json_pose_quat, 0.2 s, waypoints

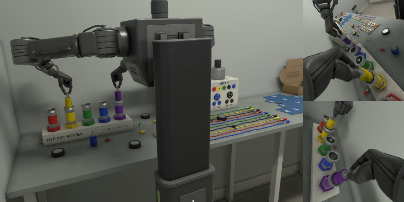R 486 58 249, 2 3 -100, 74 68 4, 2, tips 13 28 104, 14 47 106, 6 37 53, -8 36 47, -18 36 43. L 496 322 248, 0 -1 -100, 5 100 -1, 1, tips 13 -29 105, 14 -49 106, 6 -38 53, -8 -36 47, -18 -35 42. Base. Camera -825 452 528, 88 -40 -27, -43 -90 -4
{"right": {"position": [0.486, 0.058, 0.249], "rotation": [0.006, 0.403, 0.915, 0.017], "gripper": 0.002, "thumb": [0.013, 0.028, 0.104], "index": [0.014, 0.047, 0.106], "middle": [0.006, 0.037, 0.053], "ring": [-0.008, 0.036, 0.047], "little": [-0.018, 0.036, 0.043]}, "left": {"position": [0.496, 0.322, 0.248], "rotation": [0.002, -0.027, -1.000, 0.006], "gripper": 0.001, "thumb": [0.013, -0.029, 0.105], "index": [0.014, -0.049, 0.106], "middle": [0.006, -0.038, 0.053], "ring": [-0.008, -0.036, 0.047], "little": [-0.018, -0.035, 0.042]}, "base": [0.000, 0.000, 0.000]}

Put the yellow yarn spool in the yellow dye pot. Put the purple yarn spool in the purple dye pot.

{"right": {"position": [0.486, 0.058, 0.219], "rotation": [0.006, 0.403, 0.915, 0.015], "gripper": 0.000, "thumb": [0.014, 0.037, 0.102], "index": [0.015, 0.037, 0.103], "middle": [0.006, 0.038, 0.054], "ring": [-0.008, 0.036, 0.048]}, "left": {"position": [0.496, 0.322, 0.218], "rotation": [-0.001, -0.027, -1.000, 0.000], "gripper": 0.000, "thumb": [0.014, -0.041, 0.101], "index": [0.015, -0.039, 0.103], "little": [-0.018, -0.035, 0.043]}, "base": [0.000, 0.000, -0.001]}
